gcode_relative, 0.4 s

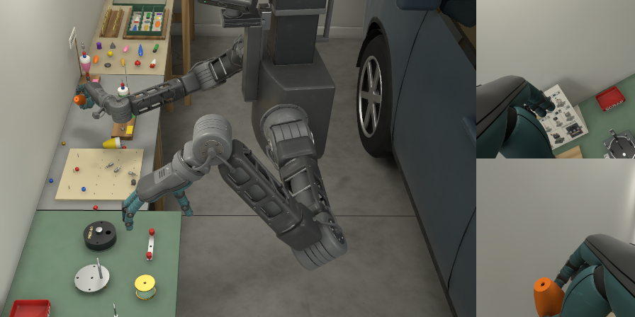R 648 -472 160, 61 -46 -65, 23 -68 70, 22, tips 15 21 124, 15 71 125, 6 44 65, -10 42 57. L 382 529 552, 0 0 -100, -100 0 0, 96, tips 15 12 123, 21 -106 124, 4 -106 125, -13 -107 122. Base. Camera 375 1339 1389, -14 -75 -65, -99 15 4

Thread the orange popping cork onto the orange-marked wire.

T1 G91 G1 X-19.0 Y-17.6 Z31.4 A-16.5 B4.2 C-0.7 S6.5
